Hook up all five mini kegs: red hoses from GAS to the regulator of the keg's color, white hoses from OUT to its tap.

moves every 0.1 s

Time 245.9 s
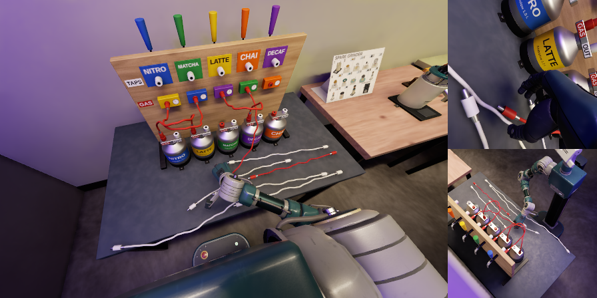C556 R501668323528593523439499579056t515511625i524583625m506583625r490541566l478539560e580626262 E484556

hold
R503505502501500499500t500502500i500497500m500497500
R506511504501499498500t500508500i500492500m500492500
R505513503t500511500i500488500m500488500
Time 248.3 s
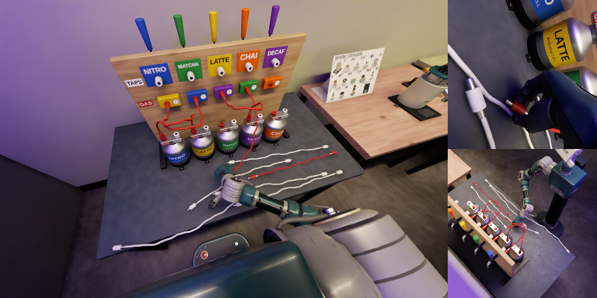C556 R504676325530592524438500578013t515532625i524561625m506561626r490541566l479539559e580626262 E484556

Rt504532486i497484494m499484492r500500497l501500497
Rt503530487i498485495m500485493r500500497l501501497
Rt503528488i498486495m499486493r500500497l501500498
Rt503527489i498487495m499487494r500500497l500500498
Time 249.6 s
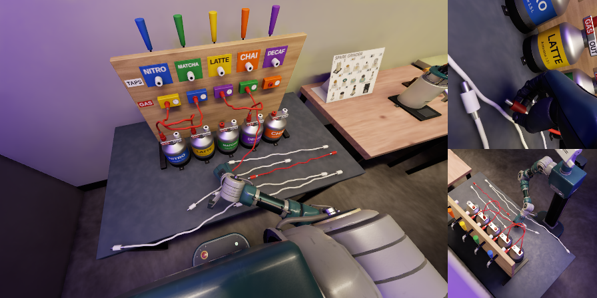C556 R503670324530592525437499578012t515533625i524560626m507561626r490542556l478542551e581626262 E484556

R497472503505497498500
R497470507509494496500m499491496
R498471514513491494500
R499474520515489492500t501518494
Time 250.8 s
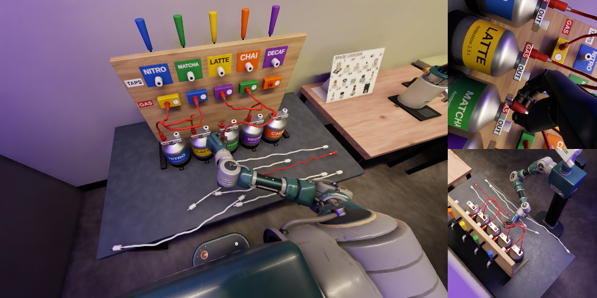C556 R499631357540529587410494543012t515533625i524561626m506560626r490543556l478542551e581619281 E484556

R496477529517497487500
R497480527514499489500e496492517
R498483525511500492500
R499487522507500494500
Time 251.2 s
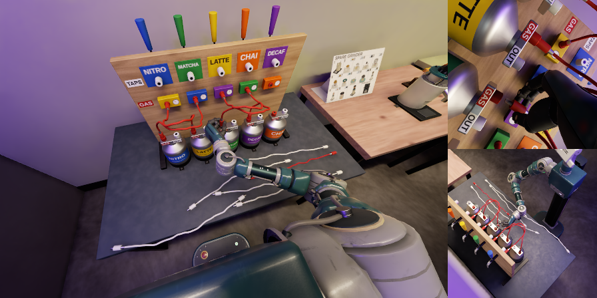C556 R498622369541506591409500541012t515533625i524561626m506560626r490543556l478542551e578616288 E484556

R501494517
R502500512501499499500t500519494
R502502506
hold
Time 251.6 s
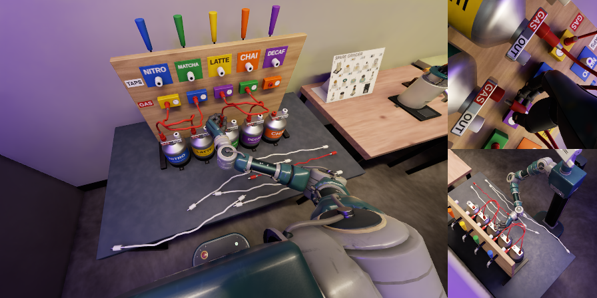C556 R499622374541503591409501540012t515533625i524561626m506560626r490543556l478542551e577615290 E484556

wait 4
R499499498
hold
hold
Rt500518494m500492497
R499500499
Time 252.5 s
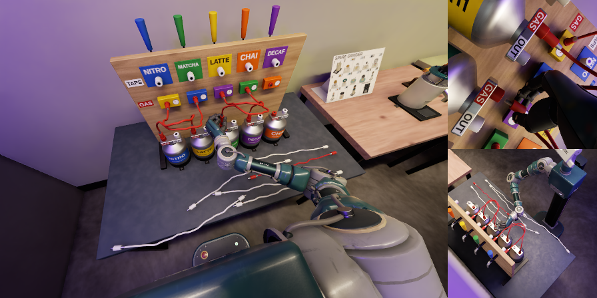C556 R499622374540503591409501540012t515533625i524561626m506560626r490543556l478542551e577615290 E484556

hold
R498502498500500499500
R498504498499500498500
R499504499
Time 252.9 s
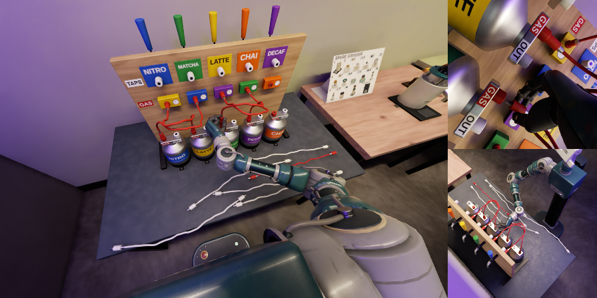C556 R498623373541504591409502540012t515533625i524561626m507560626r490543556l478542551e577615290 E484556

R499504499
R499505499
R499504499
R500502499
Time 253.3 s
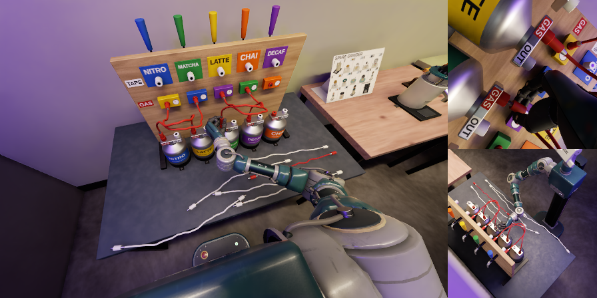C556 R498625374541503591409503541012t514533625i524561626m507561626r490543556l478542551e577616290 E484556

hold
hold
R500504498500500501500t502527489i498487495m499487494r499500501l501500501
R501507498500500502500t504539480i496480492m499481490
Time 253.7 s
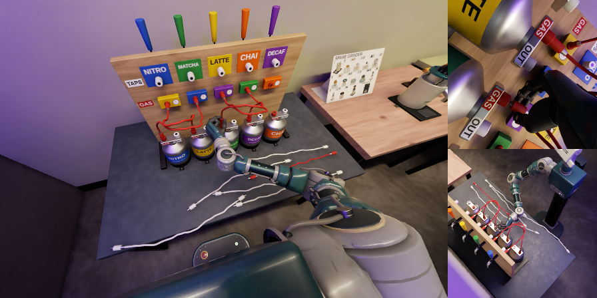C556 R499626374541503591409501541012t513534625i524561626m507561626r490542556l478542551e577616289 E484556

R501510498t506541478i496479491m498479489
R501514497i496478490r500501499
R502515497l500500499
R503516497m494478488
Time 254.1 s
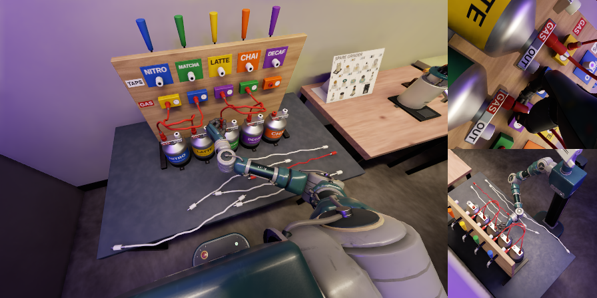C556 R499628374540502591408499540010t510535624i519560625m509561626r490543556l478542551e577617289 E484556

R503514497
hold
hold
R501510498
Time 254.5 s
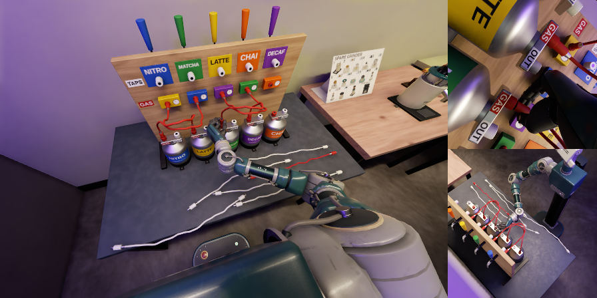C556 R499629374540503591409499540011t507536623i516561625m504561626r490543556l478542551e577617288 E484556

hold
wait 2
R502512499
R503514499
R503513499
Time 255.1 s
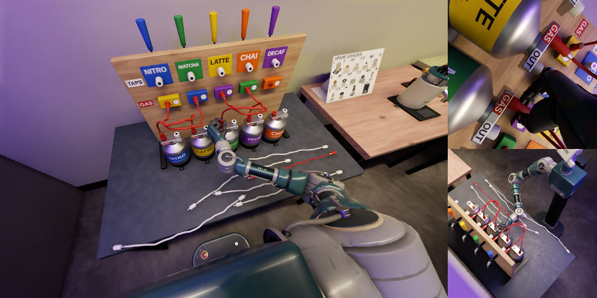C556 R499630374540503592408499540011t508536623i516562625m503562626r490543556l478542551e577618288 E484556

hold
hold
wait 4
R500500498
R498491498
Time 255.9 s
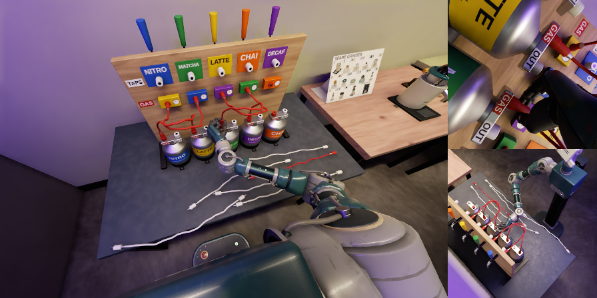C556 R499629374540504591409500540011t509536623i516562625m504562626r490543556l478542551e577617288 E484556

R497491498
R498492498501500500500
hold
Rt507540478m501479489
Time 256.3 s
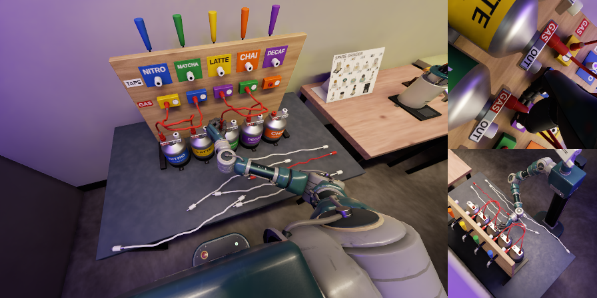C556 R499628373541505591409501541011t512535624i517561625m504561626r490543556l478542551e576617287 E484556

R499496499e501497503
R501504499e501499501
R503512499e501501497
R502512499
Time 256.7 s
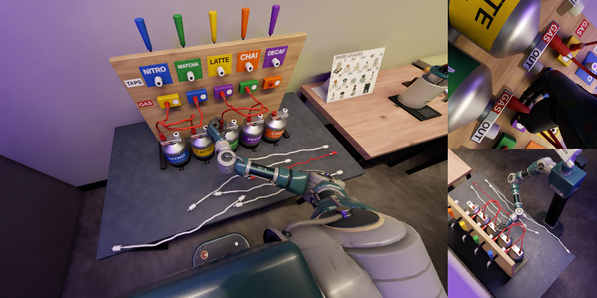C556 R499629373540503591409500540011t508536624i515562625m500561626r490543556l478542551e577617288 E484556

R502511499
hold
hold
R499500500500500500500t510539479m505478488
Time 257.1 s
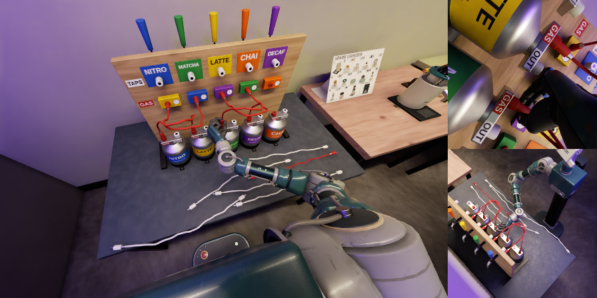C556 R499630374540502591408499540011t508536623i515562625m500561626r490543556l478542551e577617288 E484556

hold
hold
Ri503478491m499479489
hold
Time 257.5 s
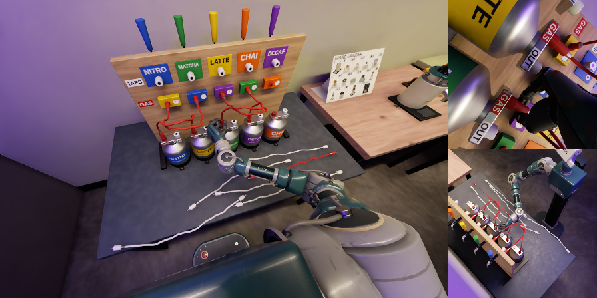C556 R499629374540502592408499540010t510535624i518561625m507561626r490543556l478542551e577617288 E484556

hold
R500500499500500500500
hold
R500500499
hold
Rt504526490i502485495m498486494
Rt500505499i501498499m500497499
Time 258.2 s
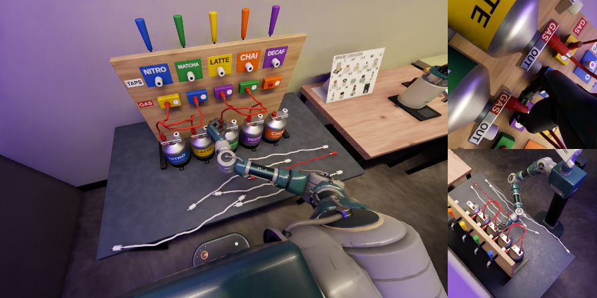C556 R499629374540502592408498540011t511535624i519561625m508561626r490543556l478542551e577617288 E484556

Rt500499500i499501500m500501500
Rt499499500i499501500m500501500
Rt500498500i499502500m500501500
Ri499502500m500502500
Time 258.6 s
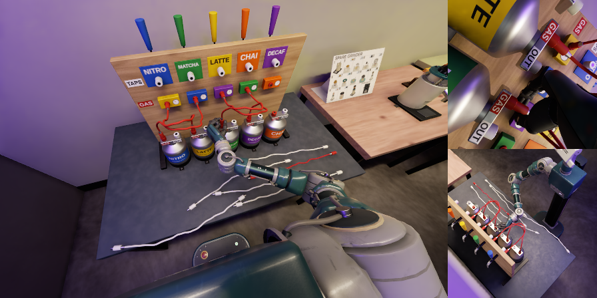C556 R499629374540502592408498540015t510533624i520563626m508563627r490543556l478542551e577617288 E484556

R499500499t501492499i499507499m500506499r500498502l500499502
Rt503487500i501512500m500510499r500498504l500499503
Rt503485500i502515500m499512499r500498507l501497504
Rt503490500i503510500l501499505
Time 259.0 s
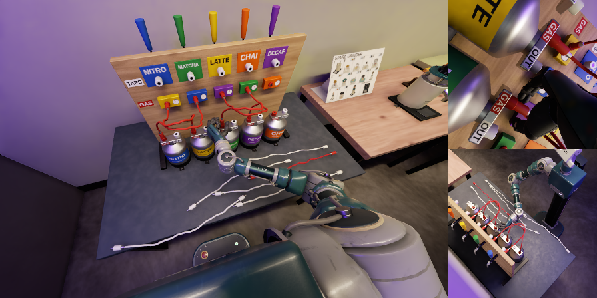C556 R499629374540502592408499540037t513521624i520574626m507574626r490541560l478540554e576617288 E484556

Rt502495500i503503500r500500503
Rr500500502l500500503
Rr500500502
Rr500500502l500500502
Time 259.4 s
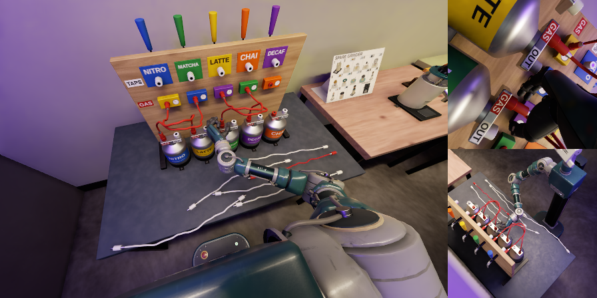C556 R499629374540502592408499540046t515516624i523577625m506578625r490541564l478539558e576617288 E484556

R499502496499500500500r500500502
R497508488498501499500
R495511480498501499500
R492507473497500498500
